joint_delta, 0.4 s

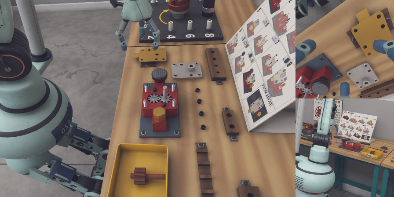R joints -33 -1 119 -8 52 2, 303 190 941, 1 0 -100, 82 58 1, 98, tips 0 -57 147, 49 28 146, -49 28 147. Torso joints 162. Base. Camera 467 -460 1359, -16 67 -72, 98 17 -7

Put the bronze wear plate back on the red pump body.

R404570522478426857501t500500500i500500500m500500500 B500500500
